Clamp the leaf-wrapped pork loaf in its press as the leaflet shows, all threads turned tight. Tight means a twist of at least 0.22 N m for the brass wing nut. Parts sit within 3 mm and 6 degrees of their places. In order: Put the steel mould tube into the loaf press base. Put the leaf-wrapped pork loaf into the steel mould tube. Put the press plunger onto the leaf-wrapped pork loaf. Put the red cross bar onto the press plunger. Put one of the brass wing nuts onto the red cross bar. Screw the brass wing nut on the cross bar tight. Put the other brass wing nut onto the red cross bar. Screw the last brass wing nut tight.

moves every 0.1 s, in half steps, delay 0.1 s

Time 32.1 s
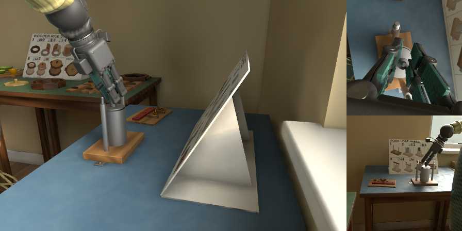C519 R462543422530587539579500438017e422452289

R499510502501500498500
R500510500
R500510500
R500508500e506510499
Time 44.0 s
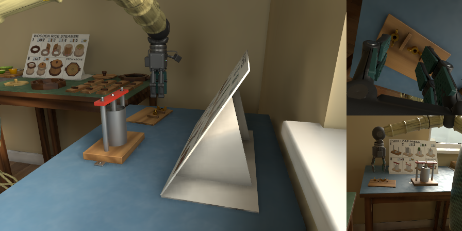C519 R489561499500600500484500401054e460474385

R506516513
hold
hold
hold
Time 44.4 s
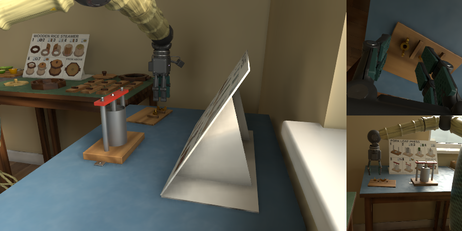C519 R490565503499600500480500402054e460477391

R500510500501502498474
R501522498501504498500
R499530497
R498532499
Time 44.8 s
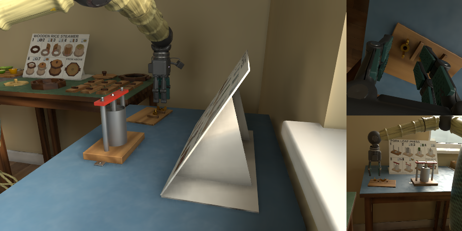C519 R490567503500600501479501402038e460478390

R500528500e506520499
R500522500
hold
hold
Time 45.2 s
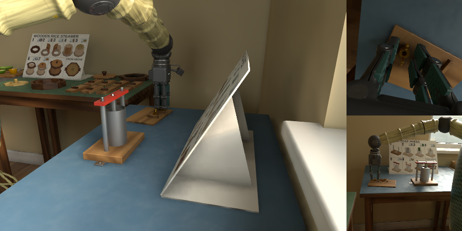C519 R491573503500600501479501402028e461481391

hold
R500500500
R500500500500500500472
hold
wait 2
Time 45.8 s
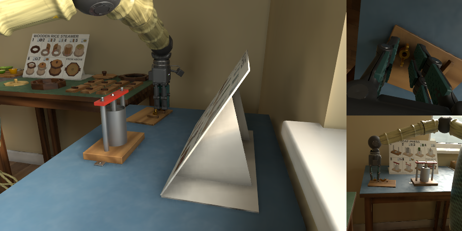C519 R490574503500600501479501402028e461481391

hold
hold
hold
hold
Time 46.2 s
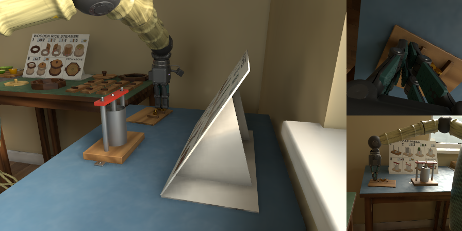C519 R490574503500600501479501402003e461481391

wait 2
R500498500
R500490500e501490498
R500480500e501478498
R500468500e501468498
R497462501e499462497
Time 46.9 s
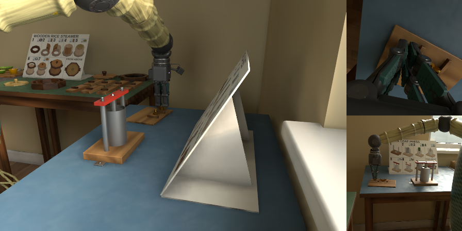C519 R491571503500600501479501402003e461479391

R500452500e499454497
R500444500e497448498
R500448500e498452499
R500456500e501458498
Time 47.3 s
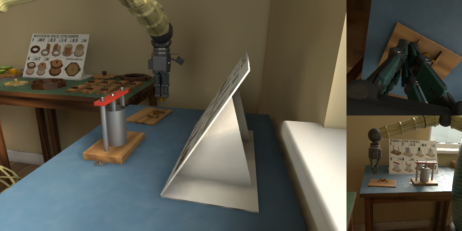C519 R491561503500600501479501402003e461469391

R500456500e501456498
R500456500e498454499
R499458502e498458499
R499462502e501462498
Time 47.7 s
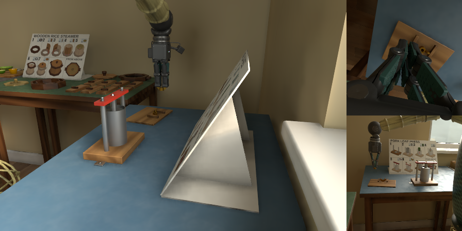C519 R491551503500600501479501402003e461459390

R500458500e501458498
R500456500e499454497
R498456499e499454497
R500456500e499454497
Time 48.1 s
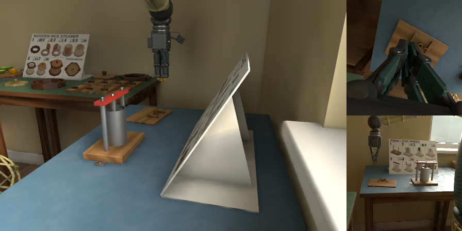C519 R490542503500600501479501402003e461450391

R500454500e499454497
R500456500e501456498
R500456500e500456500
R500454500e498454499
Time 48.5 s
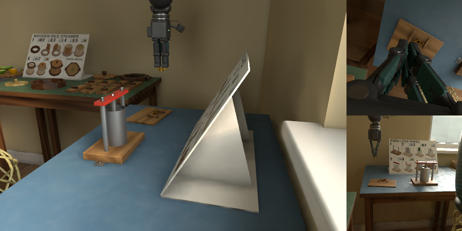C519 R490532503500600501479501402003e461440390

R500458500e499458497
R500464500e501462498
R500474500e503468499
R499484502
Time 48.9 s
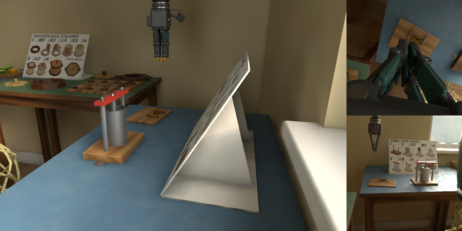C519 R491523503500600501479501402003e461431390

hold
hold
hold
hold
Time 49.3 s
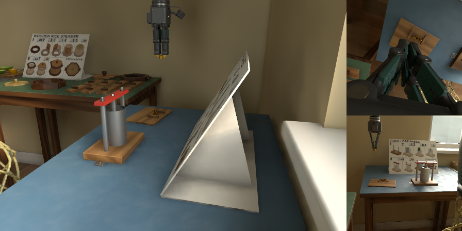C519 R490521503500600501479501402003e461429391

R492500483500502500500
R483500463500504500500
R474500440500514500500
R465500425500524500500e501472429
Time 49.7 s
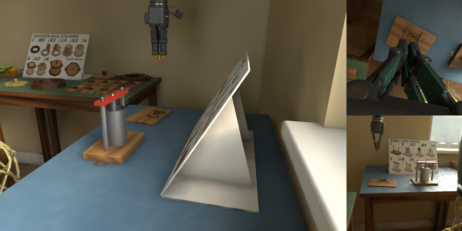C519 R488522498501600501476501403003e461427387

R461502413500534500500
R463504410499542502500
R463506407499548502500e490462424
R465506406499550502500e488466423
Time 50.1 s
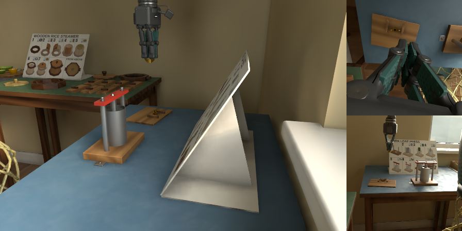C519 R480523479501600501450502413003e460419371

R467508404499550502500e483464427
R465508406499550502500e479464429
R464508405498552503500e476464430
R465506406498552503500e474464433
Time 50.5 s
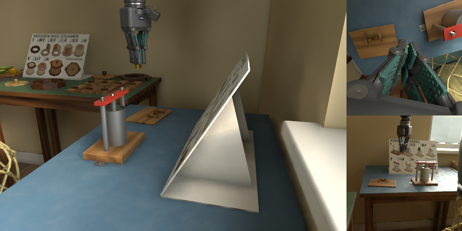C519 R472525458501600501422501438003e457411354

R464506408499550502500e472466432
R464508408499550502500e471468434
R465510406499548502500e468470436
R464512408497544501500e468474436
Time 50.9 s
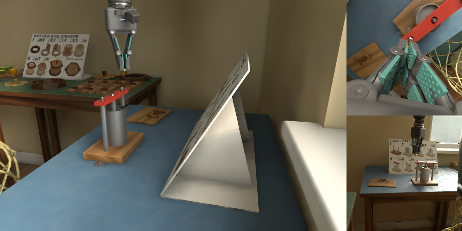C519 R465527437500600501404500472003e451403339

R466514416497534501500e471482441
R471514427499524502500e476488449
R480516446499514502500e483496463
R487516468e493502478
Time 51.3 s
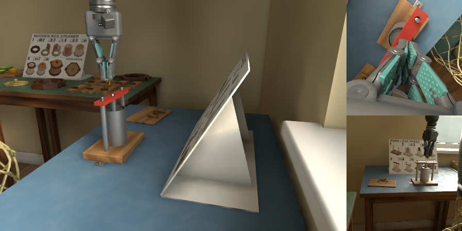C519 R458530420500600501400500495003e444399326

R494510487
hold
hold
hold
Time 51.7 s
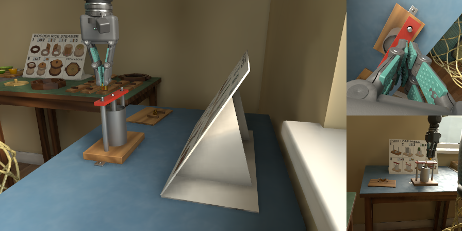C519 R457532417499600500400499496003e443399323

hold
Re506524480
Re512548460
Re514560457
Re512562455
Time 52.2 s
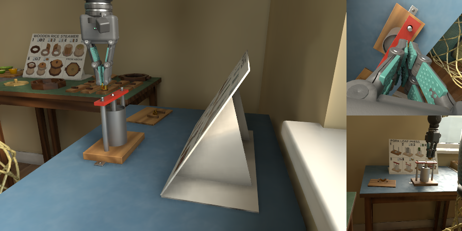C519 R457531417499600500400499496003e445405319

Re510564459
Re509564463
Re508564465
Re507564467
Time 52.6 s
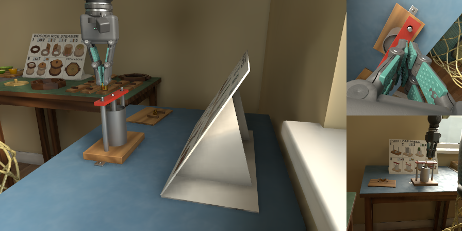C519 R457532417499600500400499496003e447418310

R500500500e505554474
Re503530485
hold
hold
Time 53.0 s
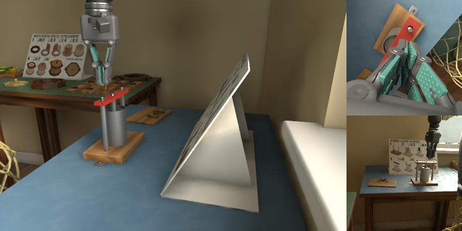C519 R457532416499600500400499496003e448429305

hold
R501502484501500498500
R500504467
R498506458502500497500e476508456
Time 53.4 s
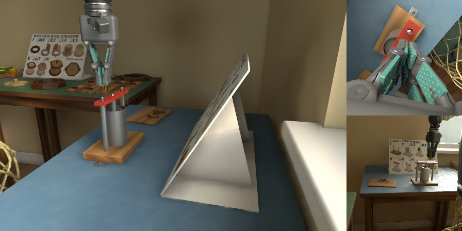C519 R457532414500600500400500496003e448429304

R500508460e477510459
R501510477
R502508494
R502508501
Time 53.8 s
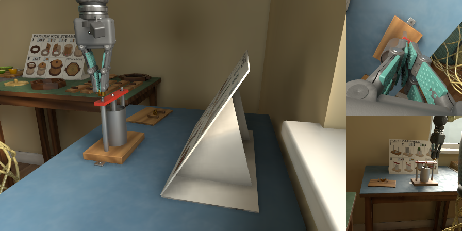C519 R457534407501600501400501496003e443431296

R499508502
R498508499
R498512499
hold
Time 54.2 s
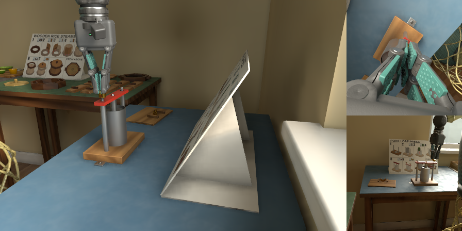C519 R457535407502600501400502496003e444431296

R500514500
hold
hold
R498508499
R498502499
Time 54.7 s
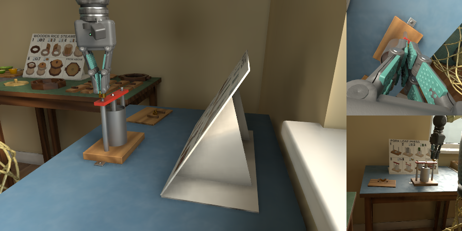C519 R457535408501600501400502496003e444431297

R498502496
R498502496
R498500499
hold
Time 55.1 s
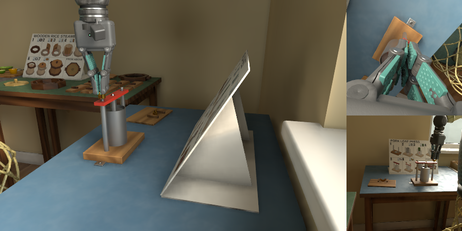C519 R457535407501600501400501496003e443431296

hold
R500502500
R500504500
R499506502
R499506502e502510497
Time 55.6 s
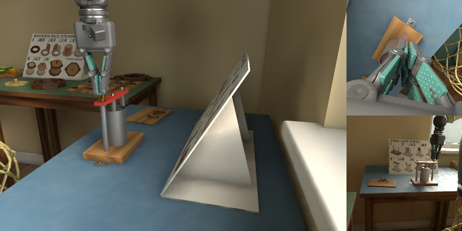C519 R457536407501600501400501496004e443431296

hold
hold
R499506502502544501500
R499504502502586501500e501502498
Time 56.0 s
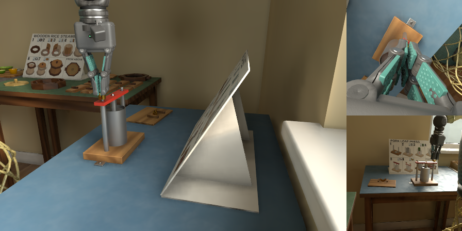C519 R457536407501600501400501500003e444432296

R499504502502600501500
R500504500502600501500e499506497
R500504500502602501500
R500504500502602501500e499504497
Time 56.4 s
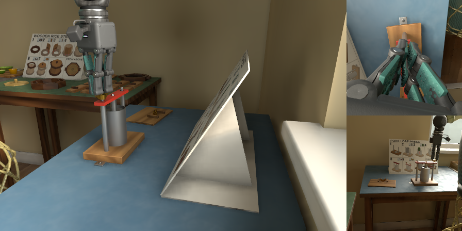C519 R457536407501600501427500568003e444432296

R500504500502602501500e500506496
R500502500502602501500e499504497
R500502500502602501500e500502500
R500502500502602501500e499498502
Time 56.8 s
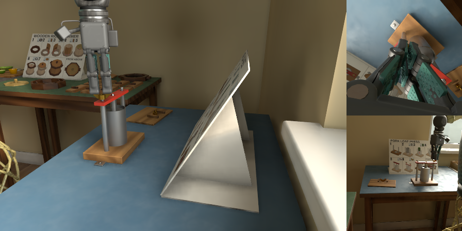C519 R457536407501600501494499600003e444432296

R500502500502602501500e500500500
R500502500501602503500e500500500
R501502498501602503500e500502500
R501500498501602503500e499502497
